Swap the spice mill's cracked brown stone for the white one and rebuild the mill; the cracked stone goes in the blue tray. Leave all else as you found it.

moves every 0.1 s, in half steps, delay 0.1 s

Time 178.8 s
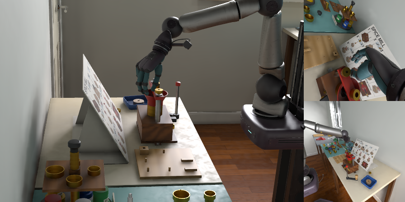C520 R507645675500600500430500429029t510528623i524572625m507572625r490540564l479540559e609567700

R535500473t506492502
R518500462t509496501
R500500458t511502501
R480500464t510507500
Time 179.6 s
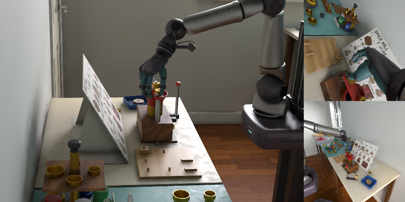C520 R508645667500600500430500429037t523520625i524572625m507572625r490540566l479540559e608568698

R490500543t492504499
R509500545t492500500
R526500537t493495501
R540500522t495491502
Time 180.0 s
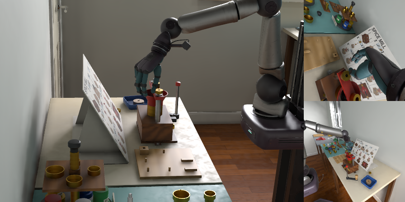C520 R506645672500600500430500429026t517532623i524572625m507572625r490540566l479540559e607568699

R546502503t498487502
R540502482t502486502
R530502465t508486502
R510500457t512493502
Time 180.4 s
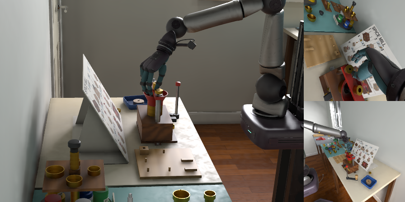C520 R511645675499600500430500429035t504522623i524572625m507572625r490540566l479540559e612566703

R492500457t514501501
R473500469t511508500
R463500486t506513500e467512465
R461500508t501514499
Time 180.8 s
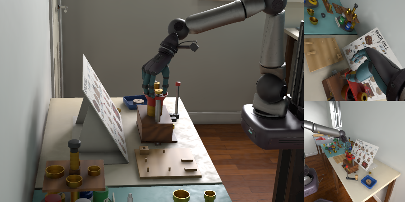C520 R511645668500600500430500429046t521511625i524572625m507572625r490540566l479540559e610567700

R467498527t496512499
R482498540t494508499
R499500548t492503500
R520500544t491498500
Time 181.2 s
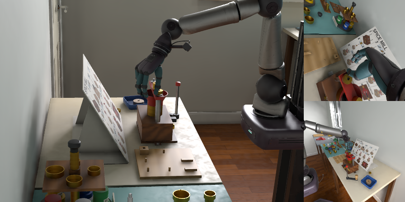C520 R506645670500600500430500429030t523528623i524572625m507572625r490540566l479540559e607568698

R534500538t492493501
R550502527t494488502
R555502516t499484503
R546502507t503484503
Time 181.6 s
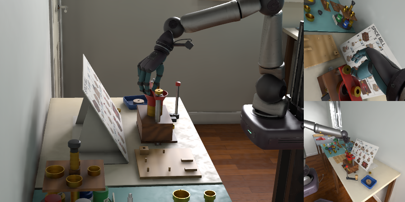C520 R510645677500600500430500429029t509528623i524572625m507572625r490540566l479540559e612566703

Rt505490502
Rt503499500
Rt502504499
R502498502t502505499
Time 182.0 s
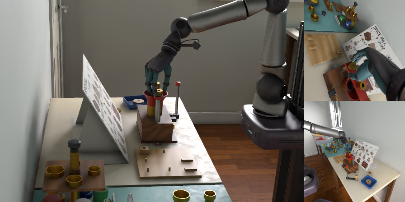C520 R514646677500600500430500429041t513516625i524572625m507572625r490540566l479540559e615566705

hold
hold
R502498502500502500500t500510500i500490500m499495500
R502498502500504500500
R502498502500510500500t500506500i500495500m500495500
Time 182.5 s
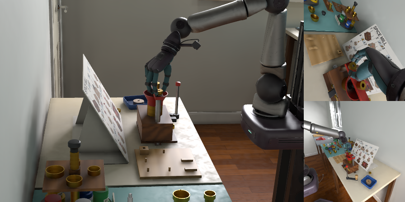C520 R514646677500600500429500429025t515527624i524566626m506568625r490540566l479540559e615566705

R502498502498516500500t500498500m500495500
R502498502500538500500m500495500
R502500502500560500500t501512497i499493498m500496498r500500499
R504498500500574500500t504534487i497482494m499486493r500500497l500500498
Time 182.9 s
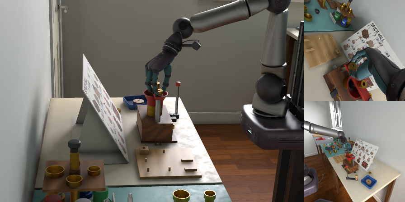C520 R514646677500600500421500439025t515525624i524566625m506566626r490540566l479540559e616565706

R504498500500578500500t507548474i496474489m499477487
R502498500500578500500t509552466i495470486m499472484r500500497l500500497
R502498500500580500500t509551467m497471484r500500497
R500496500500586502500t509548471i492476489m495472486r500500497l501500498e503502470
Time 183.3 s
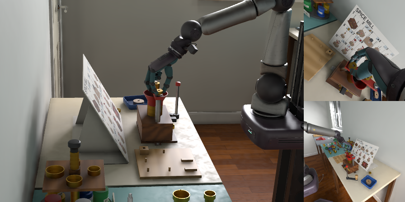C520 R515646676501600500402501479018t513531623i526561625m507566625r490540563l479540557e621565709

R500496504500590502500t508542478i495478491m499477490r500500497l501501498
R500496504502602502500t507535484i496481493m499481492r500500497l500501498
R500498502502614500500t507528489i495486495m498484494l500500498
R500498502502626500500t506521493i495489496m498488495r500501497l500500498e477538355
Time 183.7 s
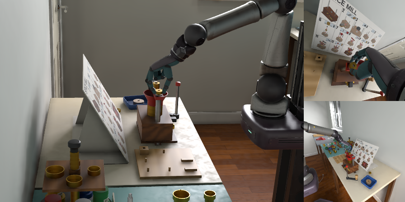C520 R514646676501600500408501539019t514530624i526562625m507566625r490540559l479540554e620566698

R500498502500632500500t505514496i497492497m499492497l500501498
R502498502500632502500t503511497i498493498m500494498l500501498
R502498502500632500500t503515496i498492498m500492497r499501499
R504498502500632500500t505523492i497488496m499487495r499502499
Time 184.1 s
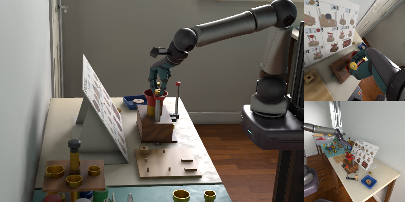C520 R514646676499600499460500592021t514529624i524563625m506567626r490541557l478541551e612576673

R504498502500632498500t506532487i497484494m499482492
R504498502500500500500t508531487
hold
R506496503t513531487
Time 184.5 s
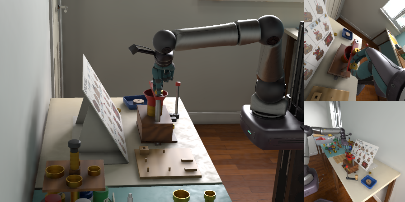C520 R513646676499600500494500600019t510530624i525561625m505567625r490542556l478541551e603584664

Rt509530487i496484494l500501500
R500498502
Rt505529488m500485493
Rt503515496i499492498m500492497
R502496502t501500500i501500500m501500500l500499500
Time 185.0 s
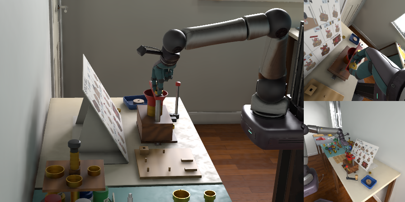C520 R514646676499600500478500598019t515530624i524563625m505566625r490543556l478542551e609580668

R502494502t500498500i500502500m500502500
R502490502t500496500i500504500m500504500
R502480502t500489500i500513500m500511500r500499502l501499502
R502470502t500485500i499517499m501515499r500499504l501498503
R502468502t500489500i499512500m501509500r501497505l501498505
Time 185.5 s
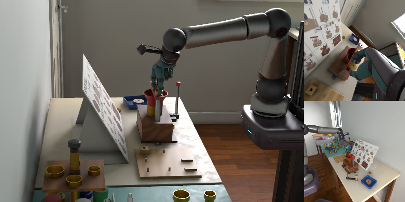C520 R514644676499600500478500598030t515524624i525568626m505571626r490542556l478541552e609579669

R502476502t500495500i499504500m501502500r500499506l500500504
Rl501500502
R502494502r500501503l501500502
Rr500500502l500500502
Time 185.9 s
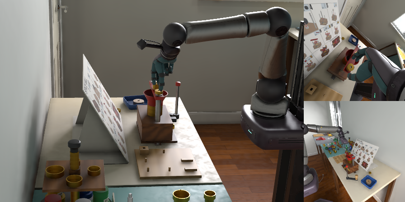C520 R514640676499600500478500598051t515514624i524579625m506579625r490540563l478540557e609579670

Rr500500502l500500502
hold
Rr500500501
Rl501500501
hold
R502496504t500497500i500504500m500504500
R497484512500494500500
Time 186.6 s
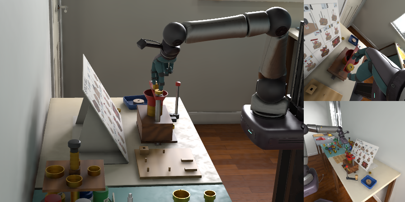C520 R514640676499600500478500598051t515514624i524579625m506579625r490540566l479539560e609579670

R489472525500486500500t500497500
R473472552500470500500
R456480576500454500500
R442498599500438500500
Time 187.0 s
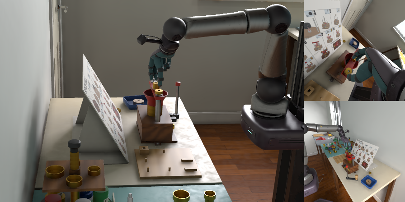C520 R511636681500600500468500595057t515511624i524583625m506583625r490540566l479539560e609577672

R435512610500430502500
R434524616500426502500
R432530616500426502500
R432536616500426502500
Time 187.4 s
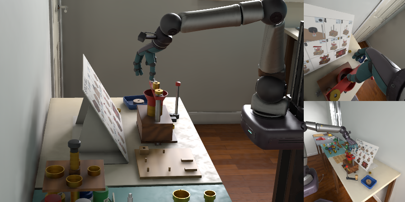C520 R499639701500600499430501572057t515511624i524583625m506583625r490540566l479539560e607571687

R432540614500426502500
R434544612500428502500
R437550610500432502500
R439560606500434502500
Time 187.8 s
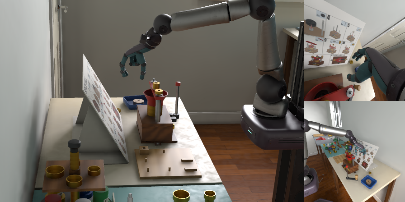C520 R489646716501600499409501542057t515511624i524583625m506583625r490540566l479539560e601570695

R441572603500438504500
R446586595500442504500
R451598586500448504500
R461610568500456502500
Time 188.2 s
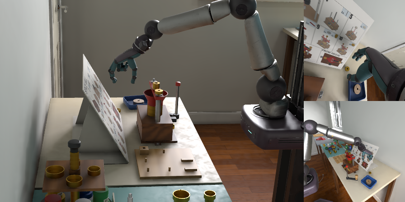C520 R479658733501600500400501507057t515511624i524583625m506583625r490540566l479539560e587573709

R468618553498466502500
R480618534498478502500
R490606521498488502500
R497578510500494502500
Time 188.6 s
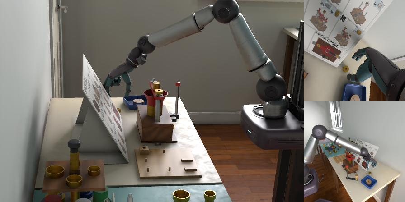C520 R473679742500600500401500488057t515511624i524583625m506583625r490540566l479539560e573582726

R500550504
R502528500
R502516498
hold
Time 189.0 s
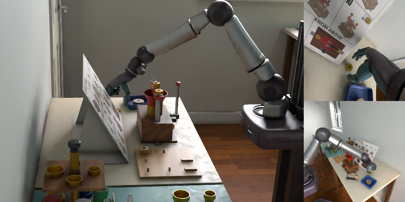C520 R473686742500600500401500487057t515511624i524583625m506583625r490540566l479539560e570585729

R502502500
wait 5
R502498498
hold
hold
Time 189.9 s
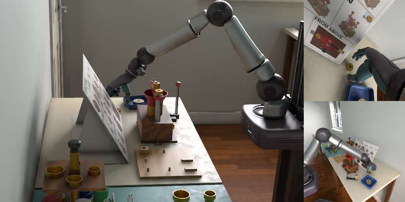C520 R473687742500600500401500487057t515511624i524583625m506583625r490540566l479539560e570585729

R502514498t500513500i500488500m500488500
R504526496
R504530496t500512500i500488500m500488500
R504522498t500510500
